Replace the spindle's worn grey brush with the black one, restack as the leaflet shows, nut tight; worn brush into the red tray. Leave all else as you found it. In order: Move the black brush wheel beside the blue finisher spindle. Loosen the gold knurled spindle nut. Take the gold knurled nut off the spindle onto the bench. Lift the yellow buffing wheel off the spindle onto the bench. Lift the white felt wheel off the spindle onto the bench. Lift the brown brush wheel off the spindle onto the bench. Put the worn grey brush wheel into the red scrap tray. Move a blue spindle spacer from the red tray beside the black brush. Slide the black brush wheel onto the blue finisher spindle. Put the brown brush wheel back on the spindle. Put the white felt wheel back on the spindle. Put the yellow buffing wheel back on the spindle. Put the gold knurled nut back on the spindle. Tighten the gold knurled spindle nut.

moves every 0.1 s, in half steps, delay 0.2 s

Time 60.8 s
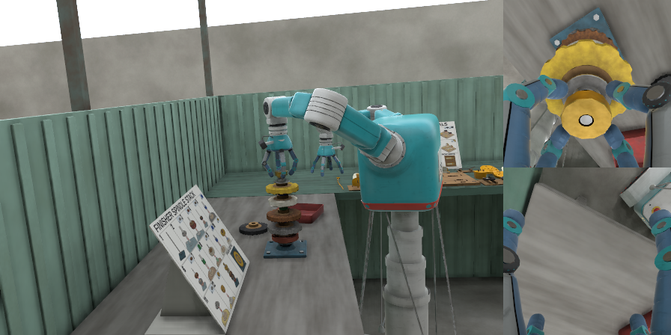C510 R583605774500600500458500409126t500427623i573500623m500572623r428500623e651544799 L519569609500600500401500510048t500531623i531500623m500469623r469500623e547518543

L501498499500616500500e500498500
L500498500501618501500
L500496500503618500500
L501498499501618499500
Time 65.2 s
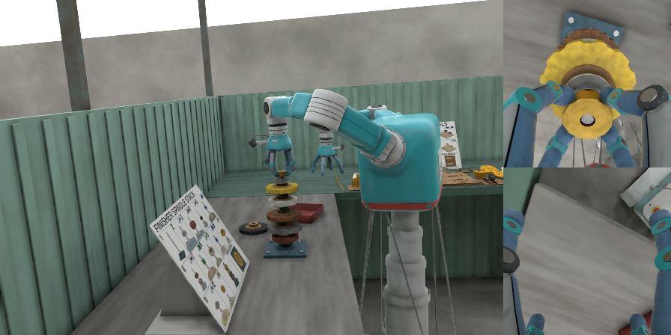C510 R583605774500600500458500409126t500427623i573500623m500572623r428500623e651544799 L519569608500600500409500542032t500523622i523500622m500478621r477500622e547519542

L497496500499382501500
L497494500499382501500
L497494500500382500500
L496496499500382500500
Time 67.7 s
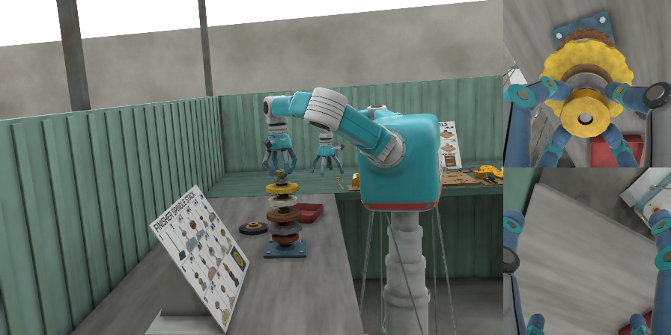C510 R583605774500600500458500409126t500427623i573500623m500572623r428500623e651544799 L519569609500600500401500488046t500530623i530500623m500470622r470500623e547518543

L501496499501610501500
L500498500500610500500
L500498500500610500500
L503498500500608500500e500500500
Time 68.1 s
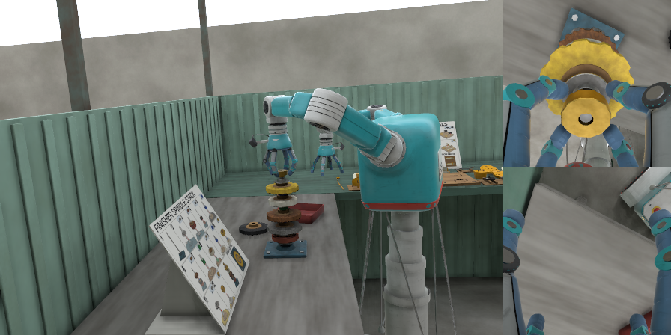C510 R583605774500600500458500409126t500427623i573500623m500572623r428500623e651544799 L519569608500600500424500565048t500531623i531500623m500469623r470500623e547519543

L503498500503608500500
L501496499503602500500
L501498499500564500500
L501498499500524500500
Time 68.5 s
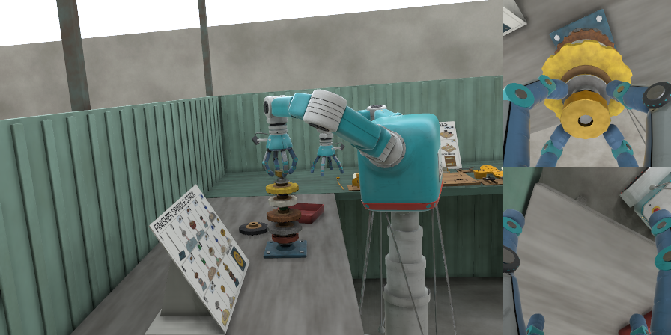C510 R583605774500600500458500409126t500427623i573500623m500572623r428500623e651544799 L519569609500600500495500600048t500531623i531500623m500469623r470500623e547519542

hold
hold
L501498499500498500500t500496500i497500500m500504500r503500500
L501498499500496500500t500492500i492500500m500508500r508500500
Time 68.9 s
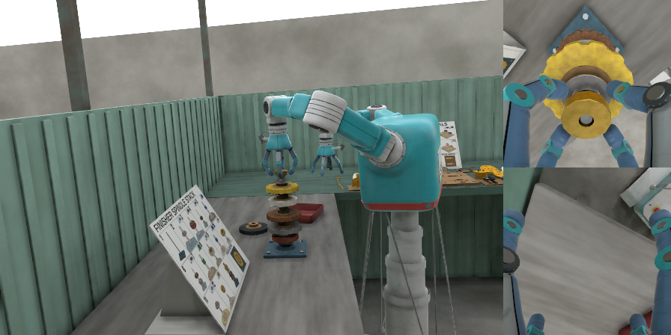C510 R583605774500600500458500409126t500427623i573500623m500572623r428500623e651544799 L519569608500600500514500599048t500531623i531500623m500469623r470500623e547520542

L501498499500492500500t500493498i489500497m500511497r510500497
L500496497500482500500t500498500i498500500m500502500r501500500
L501496499500446500500t500497499i497500499m500505498r503500499
L501496499499410501500t500486495i482500493m500519492r519500493e504492501
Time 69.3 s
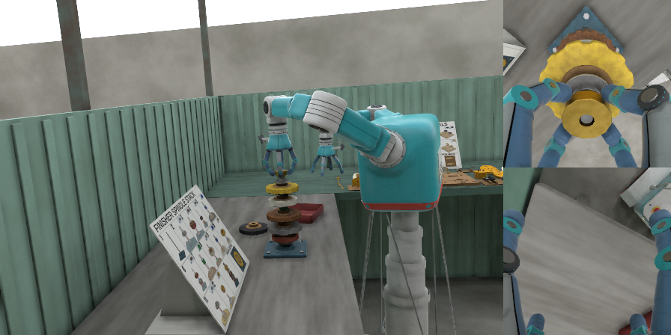C510 R583605774500600500458500409126t500427623i573500623m500572623r428500623e651544799 L519569608500600500509500600037t500525623i525500622m500475623r475500622e547520542

L501496499497394500500t500476488i468500482m500532482r533500482
L501496499499392501500t500473484i464500476m500536476r536500476
L500494500500390500500
L501494499500390500500i466500477m500535477
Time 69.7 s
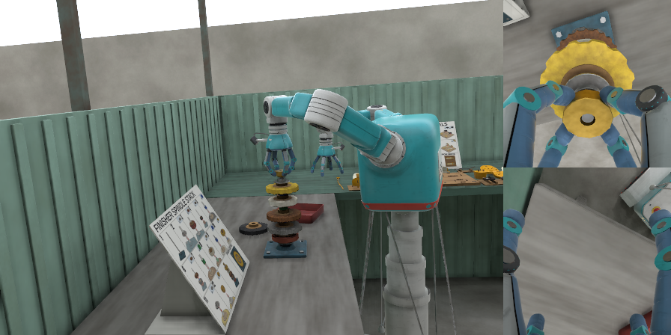C510 R583605774500600500458500409126t500427623i573500623m500572623r428500623e651544799 L519569608500600500446500584033t500523622i523500622m500477622r477500622e547519542

L501494499499390501500
L500492500499390501500e503490503
L500492500499390501500
L500492500500390500500
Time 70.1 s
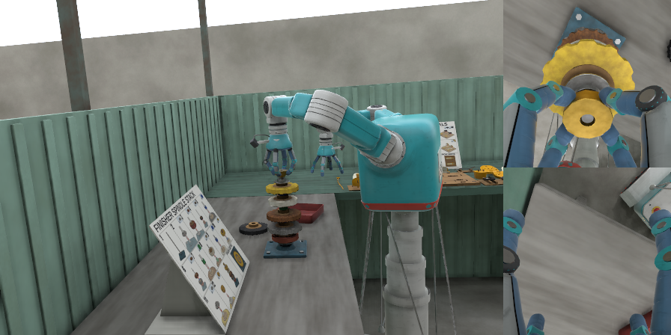C510 R583605774500600500458500409126t500427623i573500623m500572623r428500623e651544799 L519569608500600500402500518032t500523622i522500622m500477622r477500622e548518542

L500492500500390500500
L500492500499390501500
L500490500499390501500e503492503
L500490500500390500500e503490506
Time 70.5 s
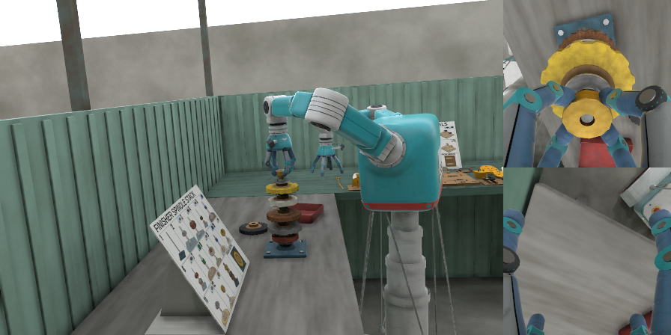C510 R583605774500600500458500409126t500427623i573500623m500572623r428500623e651544799 L519569608500600500420500440032t500523622i523500622m500477622r477500622e548518542

L499490499500390500500e503492503
L501492499499398499500
L501496499497436500500
L501498499500476500500
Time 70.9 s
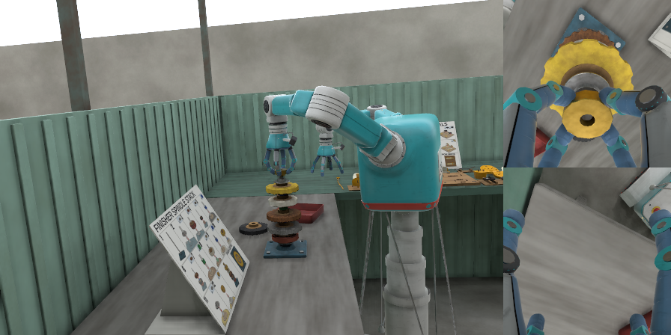C510 R583605774500600500458500409126t500427623i573500623m500572623r428500623e651544799 L519568608500600500489500401032t500523622i523500622m500477622r477500622e548516543

hold
L501496499500500500500
L501494499
L501474499
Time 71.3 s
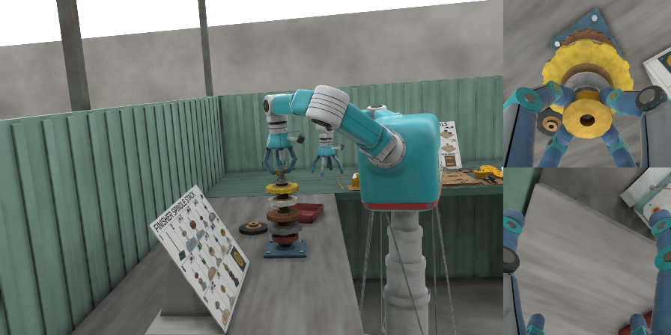C510 R583605774500600500458500409126t500427623i573500623m500572623r428500623e651544799 L519568608500600501508501400032t500523622i523500622m500477622r477500622e548516543

L499456496500504500500
L492454477500512500500
L483466455500526500500
L474494425500546500500
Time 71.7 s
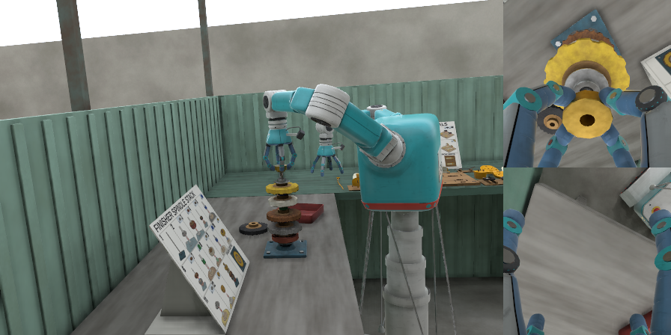C510 R583605774500600500458500409126t500427623i573500623m500572623r428500623e651544799 L519562607500600500506500400032t500523622i523500622m500477622r477500622e549516542

L467524404500562500500
L468560405500566500500
L475590418500566500500i466501476r535501477
L481610438500562500500
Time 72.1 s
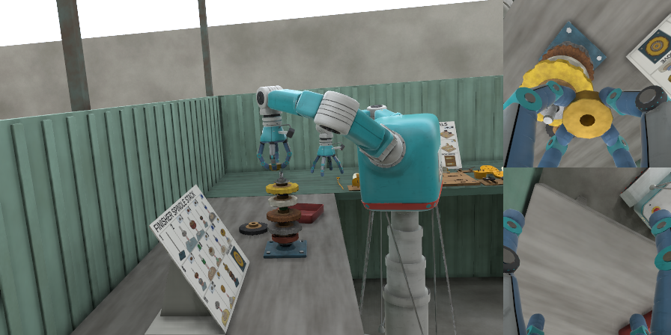C510 R583605774500600500458500409126t500427623i573500623m500572623r428500623e651544799 L512564590500600500470500405032t500523622i523500622m500477622r477500622e556524533

L486620455500554500500
L492624469501548501500
L496626479500542503500
L499628484499538501500
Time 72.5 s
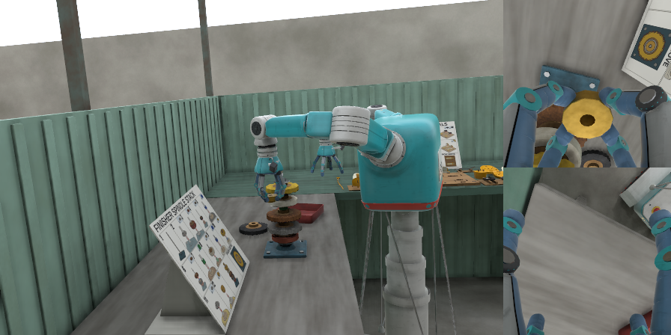C510 R583605774500600500458500409126t500427623i573500623m500572623r428500623e651544799 L508589578501600500433501426032t500523622i522500621m500477622r477500622e560530529

L501624490500534500500i466501477m500534478r535501477
L501606496501524501500i466501477r535501477
L503584500501514501500i466501476r535501477
L504564501500508500500i466501476r535501477
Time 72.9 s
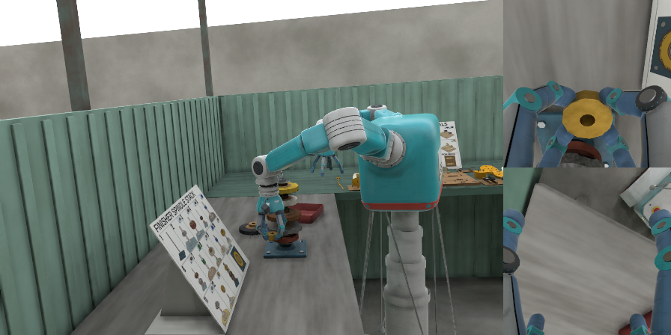C510 R583605774500600500458500409126t500427623i573500623m500572623r428500623e651544799 L507617575501600499415500447032t500523622i522500621m500477622r477500622e553531532

L503550500i466501476r535501477
L501538499i466501476r535501477
L503524500i466501476r535502477
L501510501i466501476r535502477
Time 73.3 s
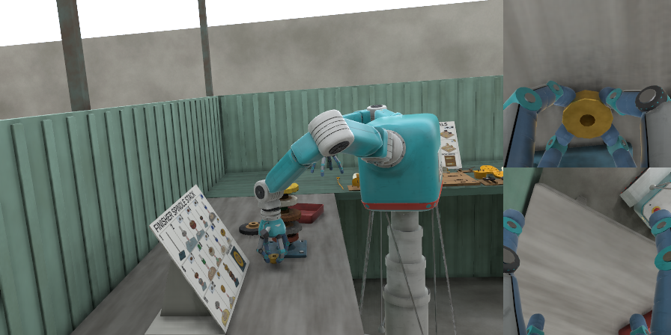C510 R583605774500600500458500409126t500427623i573500623m500572623r428500623e651544799 L507631575501600499413500451032t500523622i522500621m500477622r477500622e547534536

Li465501476r535502477
Li465502476r535502477
Li465502476r534502477
Lt500480490i472501484m500527485r528501485
L500504500500498500500t500493497i489501496m500510496r510501496
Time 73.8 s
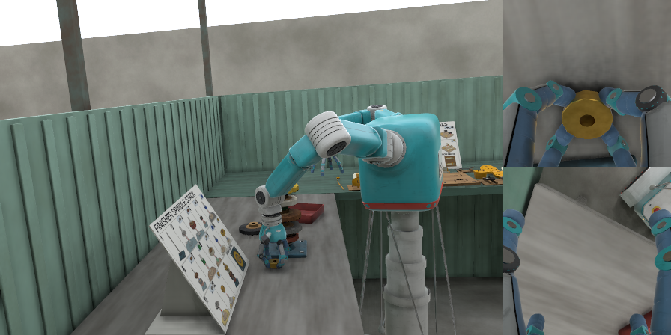C510 R583605774500600500458500409126t500427623i573500623m500572623r428500623e651544799 L507633575500600500413500451032t500523622i523500621m500477622r477500621e547534536

Lt500501500i501500500m500499500r499500500
L500504500501496499500t500502500i502500500m500498500r498500500
Lt500503500i502500500m500497500r497500500
L500498500500496500500t500504500i503500500m500497500r497500500
L503492500t500514501i513500501m500486501r487500501
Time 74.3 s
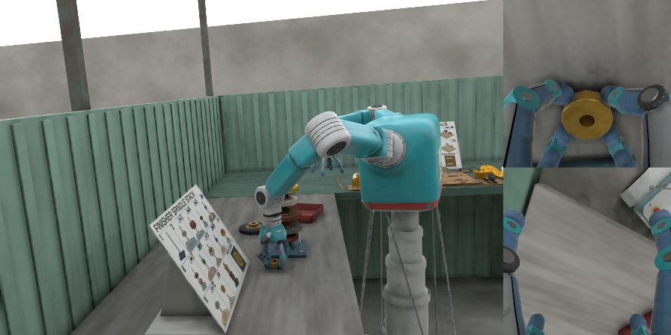C510 R583605774500600500458500409126t500427623i573500623m500572623r428500623e651544799 L507634575500600500414500449037t500525622i525500622m500475622r475500622e546534536

L501476499500500500500t500522501i522500501m500479501r479500501
L500460500500504500500t500527501i527500501m500473501r473500501
L500442500500506500500t500526500i529500500m500472500r471500500
L501428501t500525500i527500500m500473500r474500501
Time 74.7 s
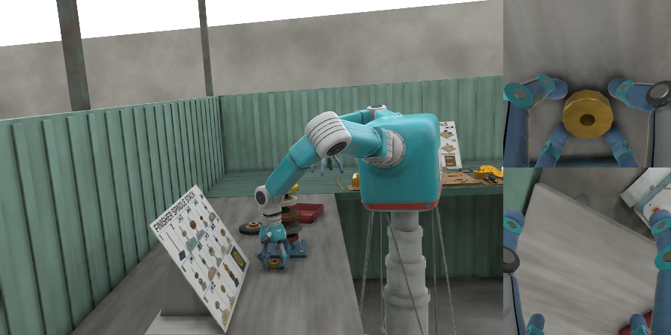C510 R583605774500600500458500409126t500427623i573500623m500572623r428500623e651544799 L507631575500600500414500449068t500542623i540500623m500460623r461500623e549533535

L499416501500502500500t500516500i520500499m500480499r480500499
L500406503500504500500r488500499
L501402504500506500500t500504499
L501400504500508500500r498500500
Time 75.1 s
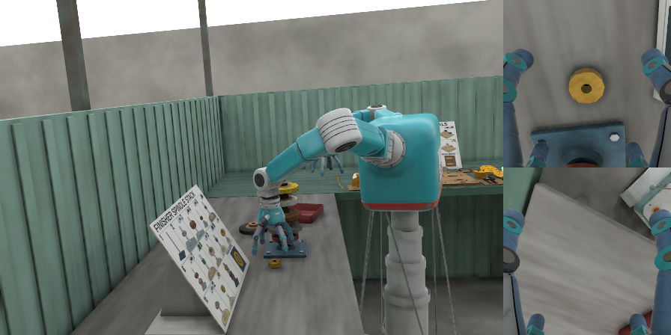C510 R583605774500600500458500409126t500427623i573500623m500572623r428500623e651544799 L507615575500600500413500452126t500570624i570500623m500430623r431500623e556531530

L503402509500512500500t500502500
L503402511499516499500
L504402516499522499500
L506402520500528500500
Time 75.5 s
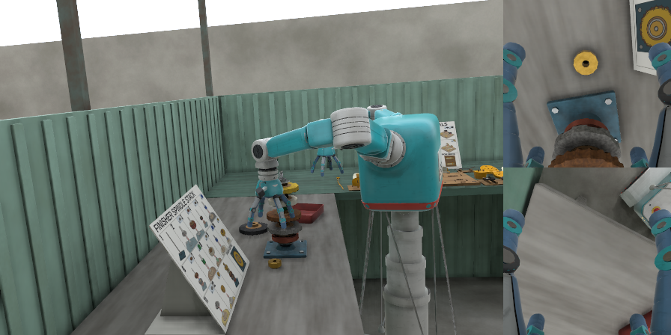C510 R583605774500600500458500409126t500427623i573500623m500572623r428500623e651544799 L508593577500600500409500458126t500573623i572500623m500428623r427500623e561529529

L507404521500534500500
L510406527500540500500
L512416538500552500500
L515428544500566500500
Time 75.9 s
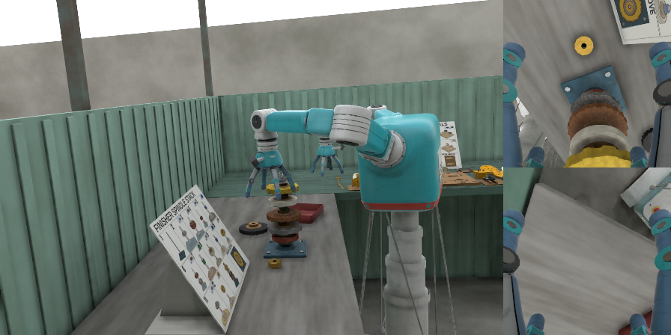C510 R583605774500600500458500409126t500427623i573500623m500572623r428500623e651544799 L509572581500600500402500480126t500573623i572500623m500428623r427500623e559527530

L517442548501572499500
L518454550501572499500e476474527
L518468550500574500500
L519480551500576500500
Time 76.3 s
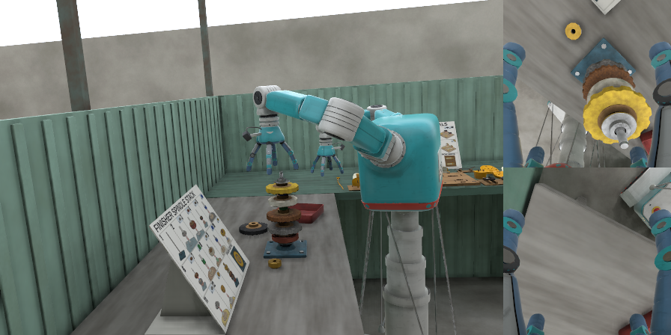C510 R583605774500600500458500409126t500427623i573500623m500572623r428500623e651544799 L513558591500600500404500529126t500573623i572500623m500428623r427500623e553522536

L518496550501574499500
L518506547501570499500
L515518538500558500500
L513530527500544500500
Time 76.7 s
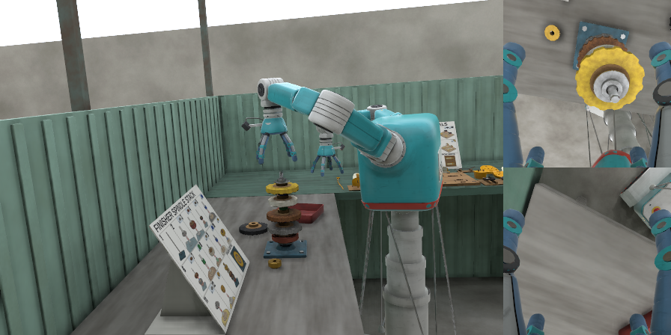C510 R583605774500600500458500409126t500427623i573500623m500572623r428500623e651544799 L516555602500600500435500576126t500573623i572500623m500428623r427500623e548519541

L510538518501530499500
L507540513503520500500
L504540507501512501500
L503538500
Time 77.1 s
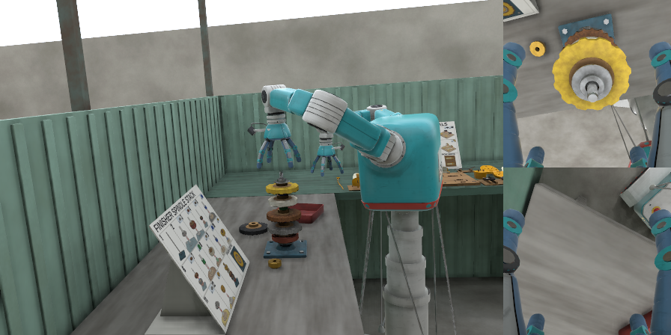C510 R583605774500600500458500409126t500427623i573500623m500572623r428500623e651544799 L518563608501600500461500592126t500573623i572500623m500428623r427500623e546520542

L501522499
L501506499
hold
hold
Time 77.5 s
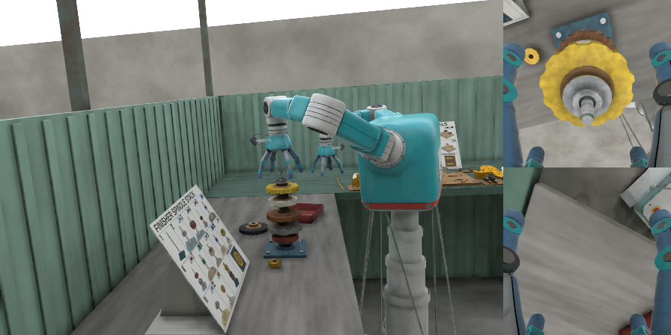C510 R583605774500600500458500409126t500427623i573500623m500572623r428500623e651544799 L519569608500600500464500593126t500573623i572500623m500428623r427500623e546521542

L501520499t500496500i495500500m500505500r504500500
L503544497t500488500i487500500m500513500r512500500e501504499
L504552499r512500500
L504544499t500490500i489500500m500511500r511500500
